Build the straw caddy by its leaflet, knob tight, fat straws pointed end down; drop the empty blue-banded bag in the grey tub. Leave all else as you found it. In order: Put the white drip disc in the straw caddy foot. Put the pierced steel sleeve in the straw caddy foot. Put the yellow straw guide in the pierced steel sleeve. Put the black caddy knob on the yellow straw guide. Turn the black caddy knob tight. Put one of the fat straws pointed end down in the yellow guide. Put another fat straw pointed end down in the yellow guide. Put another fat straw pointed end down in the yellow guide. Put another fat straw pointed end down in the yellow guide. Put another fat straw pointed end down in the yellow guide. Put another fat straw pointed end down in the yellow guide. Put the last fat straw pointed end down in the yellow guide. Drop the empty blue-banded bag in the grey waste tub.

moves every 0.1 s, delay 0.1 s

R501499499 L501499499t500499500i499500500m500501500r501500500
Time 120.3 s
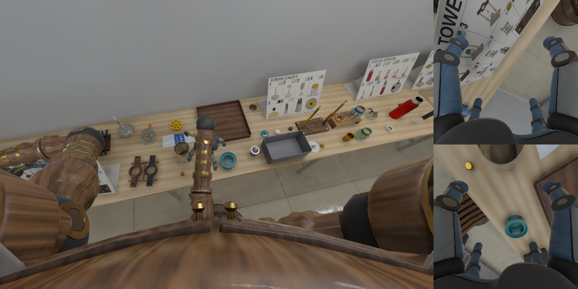C563 R488724350497600501590502544195t500390679i609500679m500609679r391500679e495656244 L287706293498600502600502497195t500610679i610500679m500390679r390500679e389634317

R502496499t500506500i494500500m500494500r506500500 L503496497t500494500i494500500m500506500r506500500
R503491500t500512500i489500500m500489500r511500500 L506493495t500488500i488500500m500512500r512500500
R505482501501499500500t500511500i489500500m500489500r511500500 L512488492t500489500i488500500m500512500r512500500
R508472502502498500500t500509500i489500500m500489500r511500500 L518482488501499501500t500491500i489500500m500511500r511500500
R512463504503498500500t500506500i489500500m500489500r511500500 L530480484504497502500t500494500i489500500m500511500r511500500
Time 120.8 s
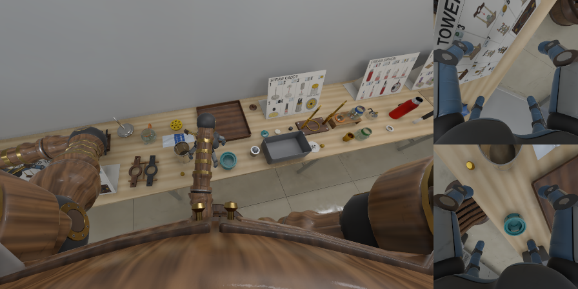C563 R490718350497600502589502545176t500402679i598500679m500598679r402500679e494655245 L290702290498600502600502497175t500598679i597500679m500403679r403500679e391635318

R516457507503498500500t500505500i489500500m500489500r511500500 L542481482507495503500t500495500i489500500m500511500r511500500e529508510
R526464512503498500500t500505500i489500500m500489500r511500500e485488515 L551485483509493505500t500495500i489500500m500511500r511500500e536509512
R537479518502498499500t500507500i489500500m500489500r511500500e489491522 L555490484510491505500t500493500i489500500m500511500r511500500e540509512
R539491520501498498500t500508500i489500500m500489500r511500500 L557493485511490505500t500492500i489500500m500511500r511500500e539506511
R536497519501498498500t500508500i489500500m500489500r511500500 L557493486512491505500t500491500i488500500m500512500r512500500e537501512
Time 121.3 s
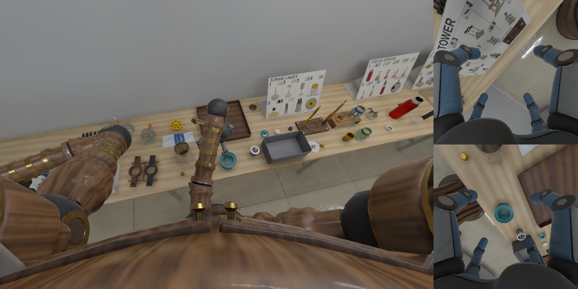C563 R503701358498600507587499549150t500412679i581500679m500581679r419500679e490652251 L315694282487598516599512511149t500588679i581500679m500419679r419500679e410640324

R528500513501498498500t500508500i489500500m500489500r511500500 L556493486512491505500t500491500i488500500m500512500r512500500e534497512
R518500507500498498500t500509500i489500500m500489500r511500500e498497513 L555494485512491505500t500491500i488500500m500512500r512500500e530493513
R509499503t500509500i488500500m500488500r512500500e493494508 L549495485511492504500t500491500i488500500m500512500r512500500e523491513
Rt500509500i488500500m500488500r512500500 L539496488509493503500t500491500i488500500m500512500r512500500e516490511
Rt500509500i488500500m500488500r512500500 L528497492506495502500t500490500i488500500m500512500r512500500e510492508
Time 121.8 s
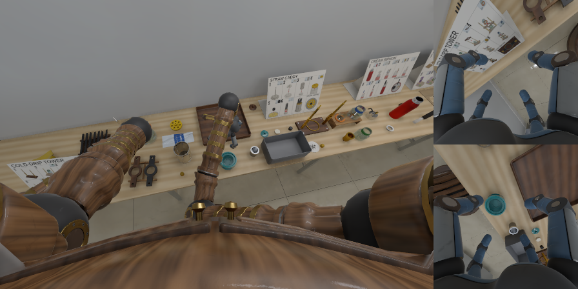C563 R513701363500600507586497552119t500426679i565500679m500565679r435500679e490652259 L342691275471590533593519531117t500574679i563500679m500437679r437500679e428638330

Rt500511500i487500500m500487500r513500500 L519498495504498501500t500488500i488500500m500512500r512500500e506495506
Rt500512500i487500500m500487500r513500500 L511499497502499500500t500488500i487500500m500513500r513500500
Rt500512500i487500500m500487500r513500500 L505499499t500488500i487500500m500513500r513500500
Rt500513500i487500500m500487500r513500500 Lt500487500i487500500m500513500r513500500
Rt500513499i487500499m500487499r513500499 Lt500487500i487500500m500513500r513500500
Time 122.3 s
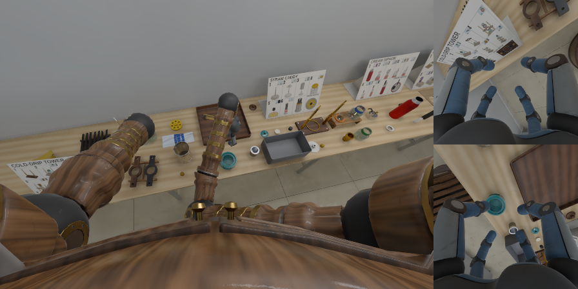C563 R513701363500600507586496552084t500443679i546500679m500546679r454500679e491652259 L349690274468587536592519535081t500556679i545500679m500455679r455500679e431636333

Rt500513499i487500499m500487499r513500499 Lt500487500i487500500m500513500r513500500
Rt500513500i489500500m500489500r511500500 Lt500487500i494500500m500506500r506500500
Rt500512500i495500500m500495500r505500500 Lt500487499i494500499m500506499r506500499
R502499498t500511500i496500500m500496500r504500500 L502499498t500490499i498500499m500502499r502500499
Rt500501499i497500499m500497499r503500499 Lt500497498i490500497m500509497r510500497
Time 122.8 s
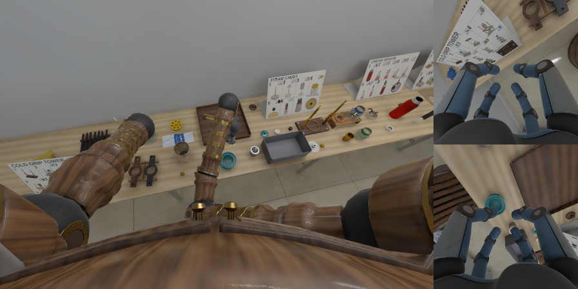C563 R513701363500600507586496551048t500463679i531500679m500531679r469500679e491652259 L349690274468587536592519535047t500535679i532500679m500468679r468500679e431636333

Rt500503498i490500496m500490496r510500496 Lt500499500i498500500m500502500r502500500
R502499499t500503500i499500500m500499500r501500500 Li499500500m500501500r501500500
Rt500503501 Lt500493498i494500497m500506497r506500497
Rt500502501 Lt500499501i501500501m500499501r499500501
R501500499i499500500m500499500r501500500 Lt500499500i499500500m500501500r501500500
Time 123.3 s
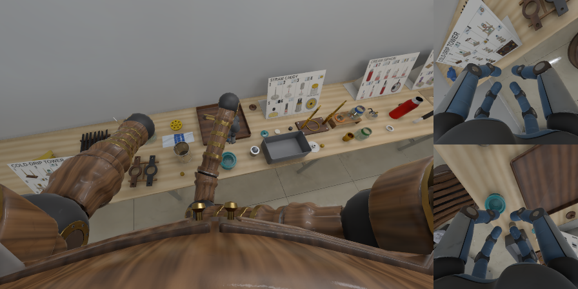C563 R514701363500600507586496551040t500468679i528500678m500528678r472500678e491653259 L349690274468588536592519535035t500529677i525500677m500475677r475500677e431636333

R501504499t500506497i490500496m500490496r510500496e499504501 L501503498t500496498i493500497m500507497r507500497e500504501
R501511499t500502500i501500500m500501500r499500500e499511501 L501510498t500498501i503500501m500498501r497500501e500511501
R501517499t500503499i497500498m500497498r503500498e500518501 L501517499t500497500i497500499m500503499r503500499e501517501
R501523499t500506497i493500496m500493496r507500496e501521501 L501523500t500494498i493500497m500508497r507500497e502520500
R501524499t500500501i504500502m500504502r496500502e500521500 L502524499t500501501i504500502m500496502r496500502e502521500
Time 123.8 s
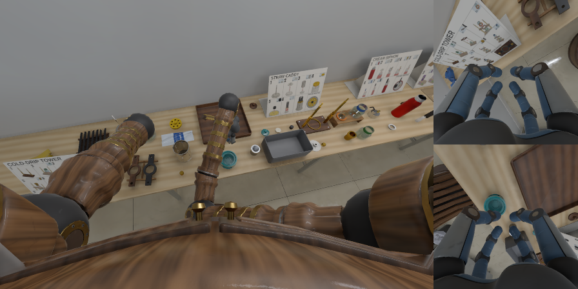C563 R514702363500600507586496551033t500472678i524500677m500524677r476500677e491651259 L349690274468588536592519535031t500527678i524500677m500476677r476500677e431635333

R501522498e500520501 L502522499e502520500
R501520498e500519501 L501519499e501519501
R501518499e499519502 L501518499i504500501m500496501r496500501e500519501
R501520499e500520502 L501520499t500501500e501520501
R501520499e500520502 L501519499e501520500
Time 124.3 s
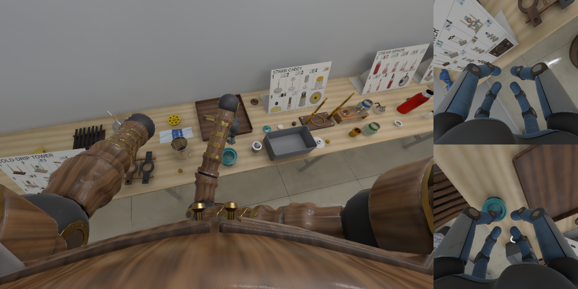C563 R514702363500600507586496552037t500472679i528500679m500528679r472500679e491652259 L349691274468587536592519535037t500528679i528500679m500472679r472500679e431635333

R501519499e500519501 L502518499e501520500
R501517499e499519502 L502517498e500519501
R501513499e498518503 L501513499e499519501
R501506499e498510503 L500506499e499511501
hold
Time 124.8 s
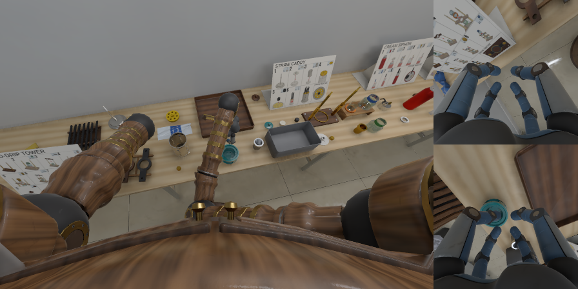C563 R514701363500600507586496551037t500472679i529500679m500529679r471500679e491652259 L349690274468588536592519535038t500529679i529500679m500471679r471500679e431635333

hold
hold
L502499499
R502500499
R506499499502500500500
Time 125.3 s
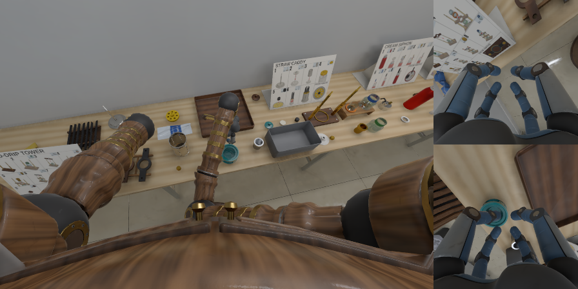C563 R514701363500600507586496551037t500471679i529500679m500529679r471500679e491652259 L349690274468587536592519535038t500529679i529500679m500471679r471500679e431636333

R512497499504499500500
R525495499507497501500
R538494499510496501500
R550493499513495501500
R559492500514494500500
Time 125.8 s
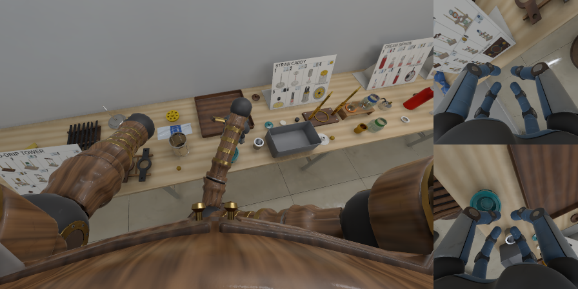C563 R527699364499598520583490555037t500471679i529500679m500529679r471500679e496657255 L349690274468588536592519535038t500529679i529500679m500471679r471500679e431636333

R563492500513494499500
R564494501510495499500
R564496502506496498500
R564498501503496497500
R565499501502496496500
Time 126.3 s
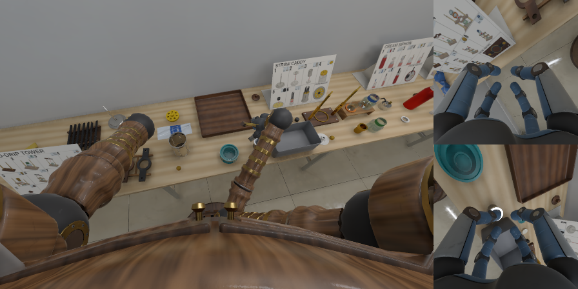C563 R561695366498593538577477560037t500471679i529500679m500529679r471500679e513668254 L349690274468587536592519535038t500529679i529500679m500471679r471500679e431636333

R565499501501496496500e549517517
R565500501499496496500e555515515
R563500502499497496500e564514509
R552500501500498496500e560511501
R537500500501498497500e557508491
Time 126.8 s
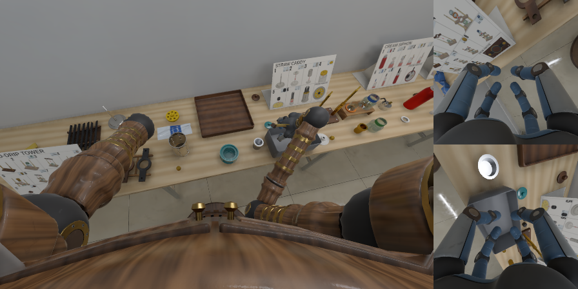C563 R596695367503593537570472565037t500471679i529500679m500529679r471500679e543677262 L349690274468588536592519535038t500529679i529500679m500471679r471500679e430636333

R528499500501498498500e561504484
R527500499500498499500e559500485
R531500500500498499500e551498491 L500500499
R543500501500498497500e546496497
R554500503501497496500e540494503
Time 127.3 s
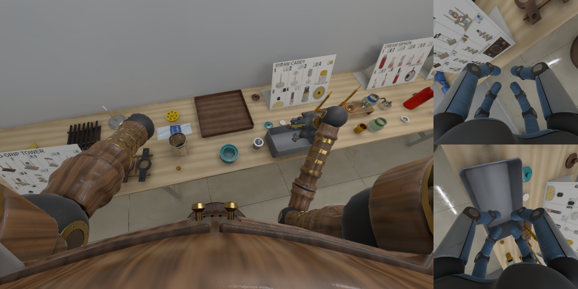C563 R614696368505593536567470568037t500471679i529500679m500529679r471500679e574678256 L349690274468587536592519535038t500529679i529500679m500471679r471500679e430636333

R560503503501496497500e532493506
R562507502501495497500
R562513501502495496500
R561519500503495496500
R558524500504495497500e527491495
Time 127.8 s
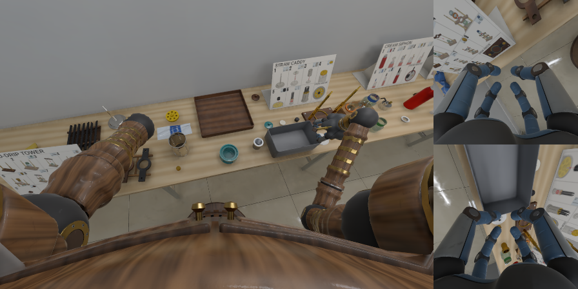C563 R648700369508592538558465573037t500471679i529500679m500529679r471500679e595674258 L349690274468587536592519535038t500529679i529500679m500471679r471500679e430636333

R555527500504495498500
R547526499504495498500
R537523499503496498500
R524516499502498498500
R514509499502499498500
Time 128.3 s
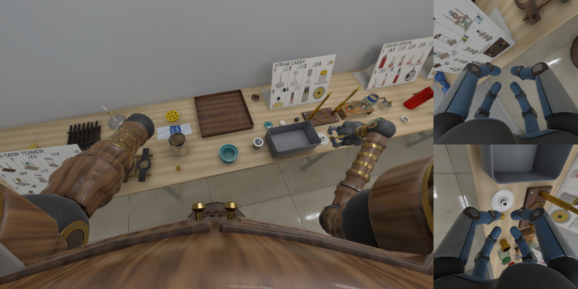C563 R674714370507590543550460576037t500471679i529500679m500529679r471500679e608669257 L348690274468587536592519535038t500529679i529500679m500471679r471500679e429636333

R505504499
hold
R499500499500500500500
hold
hold
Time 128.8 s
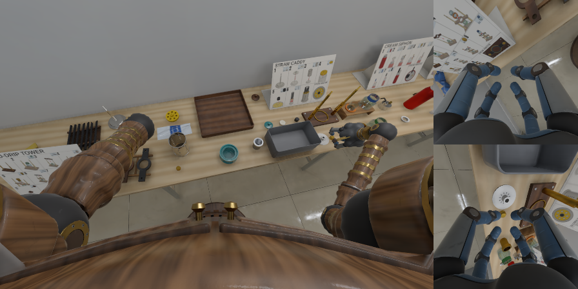C563 R676716371507589544549458576037t500471679i529500679m500529679r471500679e610668257 L349690274468587536592519535038t500529679i529500679m500471679r471500679e430636333

hold
hold
hold
R497498499
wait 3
R498501501498500500500
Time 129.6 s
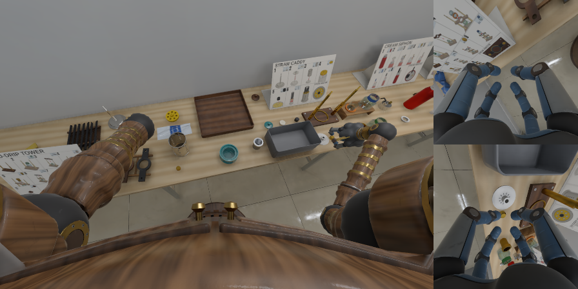C563 R676715371507589544549458576037t500471679i529500679m500529679r471500679e609668257 L348690274468587536592519535038t500529679i529500679m500471679r471500679e430636333

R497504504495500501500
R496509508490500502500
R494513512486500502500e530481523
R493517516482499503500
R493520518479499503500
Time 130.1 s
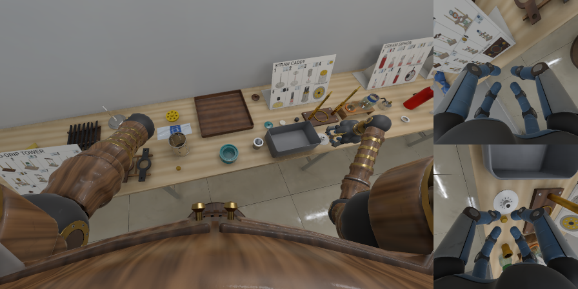C563 R674720374505595531550471582037t500471679i529500679m500529679r471500679e618663263 L348690274468587536592519535038t500529679i529500679m500471679r471500679e430636333

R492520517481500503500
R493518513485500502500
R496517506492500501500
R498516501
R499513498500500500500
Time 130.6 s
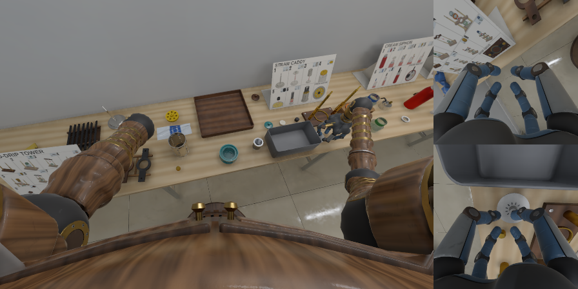C563 R671732380500600500550500586037t500471679i529500679m500529679r471500679e628649285 L348689273468587536592519535038t500529679i529500679m500471679r471500679e429636332

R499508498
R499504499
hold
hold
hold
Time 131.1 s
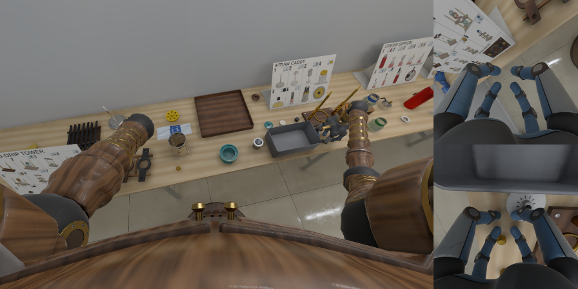C563 R671737381500600500550500586037t500471679i528500679m500529679r471500679e627649287 L348689274468587536592519535038t500529679i529500679m500471679r471500679e429636333

hold
R499494499
R499488499
R499478499
R500469499e507495497
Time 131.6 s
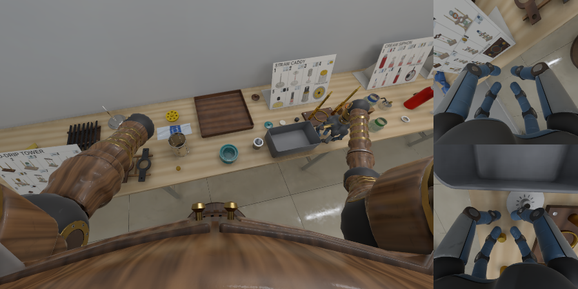C563 R670734380500600500550500586038t500471679i529500679m500529679r471500679e627649286 L348689274468587536592519535038t500529679i529500679m500471679r471500679e429636332

R500459499e510493497
R499454499e510493498
R499458499e509493501
R499465500e508492503
R499475500
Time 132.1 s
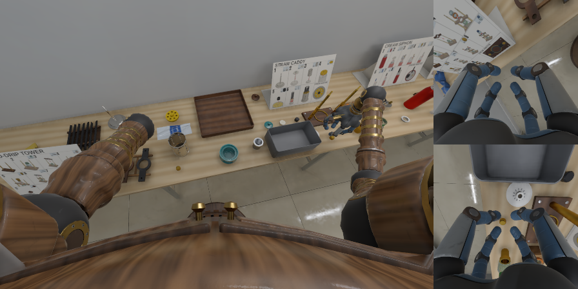C563 R671712381500600501550499586038t500471679i529500679m500529679r471500679e632647283 L348689274468587536592519535038t500529679i529500679m500471679r471500679e429636333

R500485499
R500493499
hold
R499498499
hold
hold
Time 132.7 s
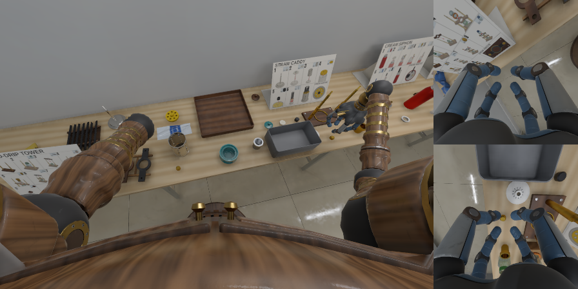C563 R671707381500600500550500586038t500471679i529500679m500529679r471500679e633646283 L348689274468587536592519535038t500529679i529500679m500471679r471500679e429636333

hold
R497502501500500502500t500501500i498500499m500498499r502500499
R495507505499501506500t500504498i493500497m500493497r507500497
R492515510497501511500t500501499i498500499m500498499r502500499
R490521514496501515500t500503498i496500498m500496498r504500498
R490520513497501514500t500504498i494500497m500493497r507500497
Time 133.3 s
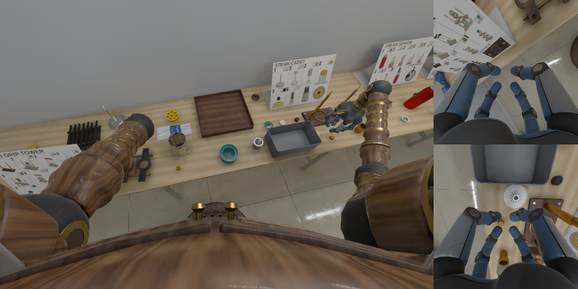C563 R669711383490599498551507586031t500474677i524500677m500525677r475500677e634643289 L348689274468587536592519535038t500529679i529500679m500471679r471500679e429636333

R491516509498501511500t500506498i491500496m500491496r509500496
R491514507498501509500
R491514506499501509500
R490518503500501506500t500494503i509500504m500509504r491500504
R490522500500500502500t500497502i505500503m500505503r495500503
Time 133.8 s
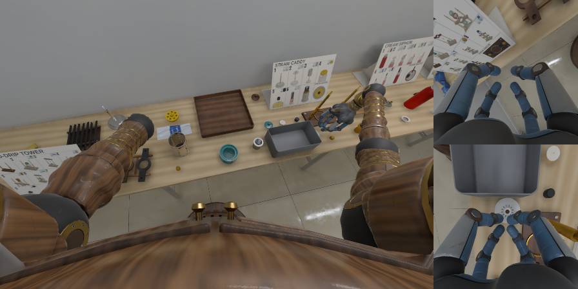C563 R663721389467594492549524584017t500480675i516500674m500516674r484500674e632630308 L348689274468587536592519535038t500529679i529500679m500471679r471500679e429636332

R492521498500500500500t500496503i508500505m500508505r492500505
R495516498t500500501i501500501m500501501r499500501
R496513499t500499501i503500502m500503502r497500502
R497510499
R497508498i502500501m500502501r498500501e492482524
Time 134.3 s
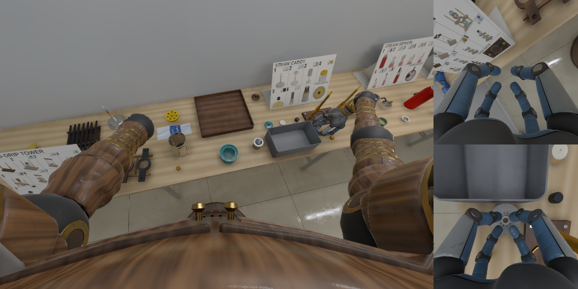C563 R659732389465593492548525584029t500475679i524500678m500524678r476500678e628627315 L348689273468587536592519535038t500529679i529500679m500471679r471500679e429636332

R497507497e490479525
Re493487516
hold
hold
hold
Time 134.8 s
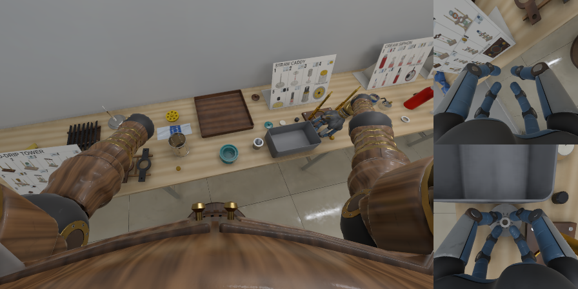C563 R659736389465593492549525584031t500475679i526500679m500525679r475500679e625620323 L349690273468587536592519535038t500529679i529500679m500471679r471500679e429636332

hold
hold
Rt500505500i495500500m500496500r504500500
Rt500511500i489500500m500490500r510500500
Rt500502499i496500498m500497499r503500499
Rt500503497i494500496m500494496r506500496
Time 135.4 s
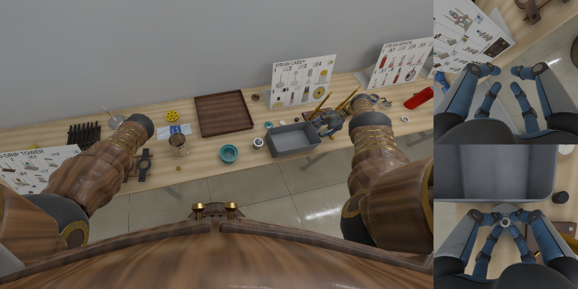C563 R659736389465593492549525584023t500479679i522500679m500522679r478500679e625620323 L348690273468587536592519535038t500529679i529500679m500471679r471500679e429636332

Rt500504495i492500493m500492494r507500494
Rt500505497i492500495
Rt500502499i495500498m500495498r505501498
Ri496500498m500496498r504501498
hold
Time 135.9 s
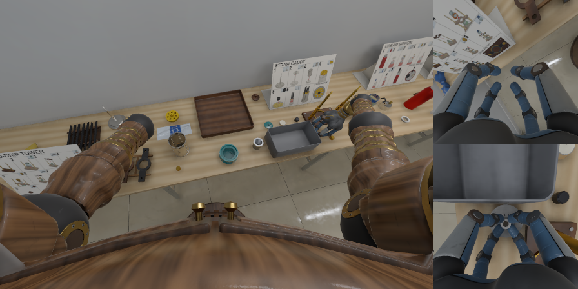C563 R659736389465593492549525584019t500481677i519500677m500519677r481499677e625621323 L348690273468587536592519535038t500529679i529500679m500471679r471500679e429636332

hold
hold
R503498497501500498500e505515484
R505498496501500495500r504500498e510530468
R507498495502500493500i495500498e508530468
R510498496502500493500t500503498i494500497m500494497r506500497e502519478
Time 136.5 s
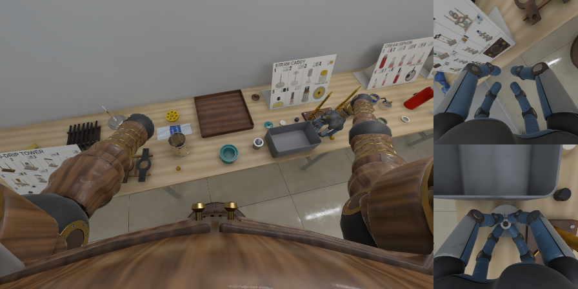C563 R661736389469595492549523584019t500480677i520500677m500519677r481500677e628628315 L349690273468587536592519535038t500529679i529500679m500471679r471500679e429636332

R510498496502500494500t500502499i495500498m500495498r505501498e501511487
R507499498501500495500i496500498m500496498r504501498
R503499498501500496500
hold
Rr504500498
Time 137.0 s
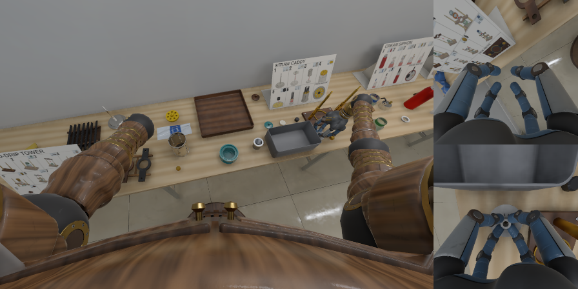C563 R666736388479598495551515585019t500480677i520500677m500519677r481500677e629635306 L348689274468587536592519535038t500529679i529500679m500471679r471500679e429636332

hold
hold
hold
Rt500501500i498500499m500498499r502500499
Rt500500501i499500500m500499500r501500500
Rt500499500i501500500m500501500r499500500
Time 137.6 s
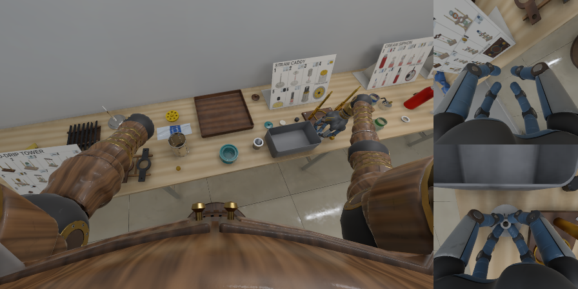C563 R666736388479598495551515585020t500480677i520500677m500520677r480499677e629636306 L348689274468587536592519535038t500529679i529500679m500471679r471500679e429636332

Rt500498500i502500500m500502500r498500500
Rt500497499i503500499m500503499r498500499
R499498499t500497500i503500500m500503500r497500500
Rt500495501i505500501m500505501r495500501
Rt500495501i505500501m500505501r494500501
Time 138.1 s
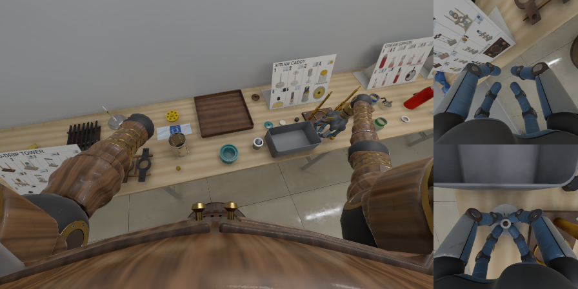C563 R666736388479598495551515585026t500477677i523500677m500523677r478499677e629636306 L348689274468587536592519535038t500529679i529500679m500471679r471500679e429636332

Rt500496501i505500501m500505501
Ri503500501r497501501
R499499499500500499500t500499501i502500501
R499499498501500496500
R498499498502500492500t500499500r499500500
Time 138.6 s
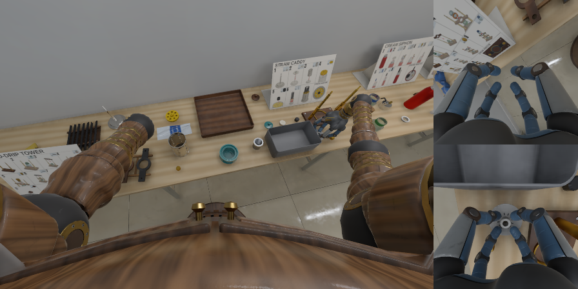C563 R666736388481598496551514585037t500472679i528500679m500528678r472500679e629636305 L348689274468587536592519535038t500529679i529500679m500471679r471500679e429636332

R497499498502501489500
R497500499502501488500
R497500499502500491500
R498499499502500495500
hold
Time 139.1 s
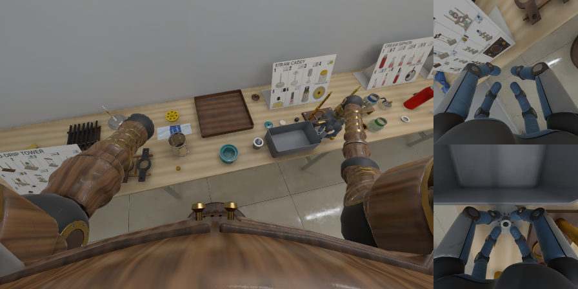C563 R666737388498600499553501584038t500471679i528500679m500528678r471500679e626646295 L348689274468587536592519535038t500529679i529500679m500471679r471500679e429636333

R499499499500500499500
hold
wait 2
Rt500505500i495500500m500495500r505500500
R499499499t500511500i489500500m500490500r511500500
Rt500511500i488500500m500489500r512500500
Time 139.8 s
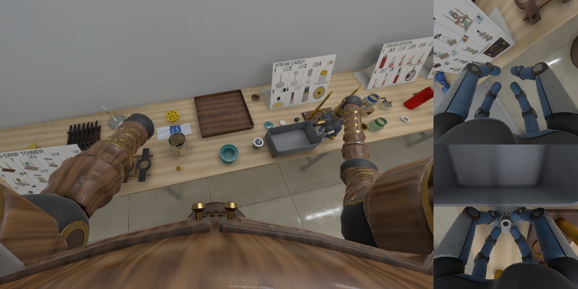C563 R666737388500600500554500584036t500472679i528500679m500528679r472500679e625647294 L348689274468587536592519535038t500529679i529500679m500471679r471500679e429636332

Rt500508500m500491500
Rt500504498i493500497m500493497r507500497
Rt500509494i486500491m500486491r514500491
Rt500514491i478500486m500478486r521500486
Ri479500487m500480488
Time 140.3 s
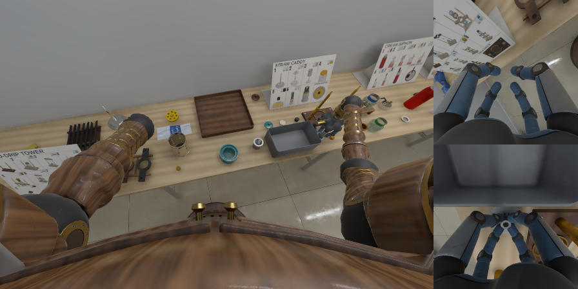C563 R666737388500600500554500584018t500482679i518500679m500519679r481500679e625647294 L348689274468587536592519535038t500529679i529500679m500471679r471500679e429636333

R499495499r519500488
R499489499
R499479499r519500489
R499467499e508496496
R497455499501497499500e510496493
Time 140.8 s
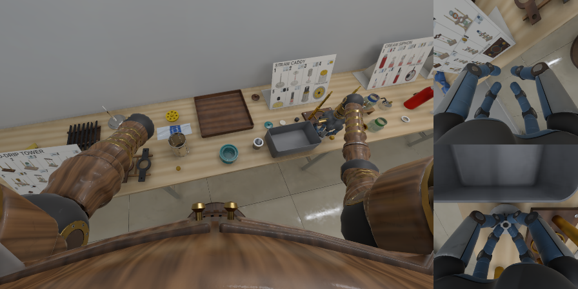C563 R666732388500600500554500584016t500482678i518500678m500518678r482500678e626647292 L348689274468587536592519535038t500529679i529500679m500471679r471500679e429636332

R492445500502494498500e508498491
R484443500504488495500
R475448502506480492500
R468452503508475490500
R465453503508473489500e499508481
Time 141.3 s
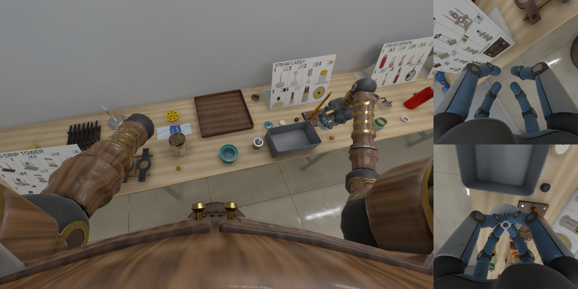C563 R660705389508599508536490593016t500482678i518500678m500518678r482500678e628650283 L348689274468587536592519535038t500529679i529500679m500471679r471500679e429636333

R464454503508472489500e502504484
R461458504508471490500e501503487
R456464505507471490500e501502491
R450470506505470491500e502500497
R445478508503470492500e502498503
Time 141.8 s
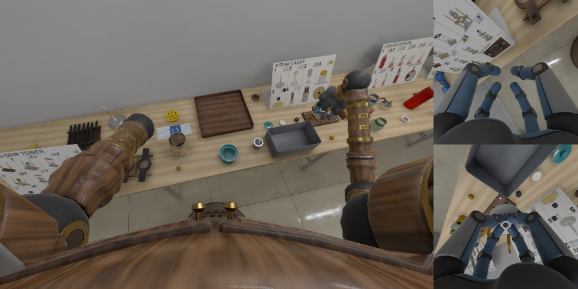C563 R639681393518593531480473594016t500482678i518500678m500518678r482500678e628654274 L348690274468587536592519535038t500529679i529500679m500471679r471500679e429636333

R440487509501471492500e502496508
R438494509500472493500e501495513
R437497509499473494500e501494517
R438498510499473494500e501491522
R437499510499473494500e500489526
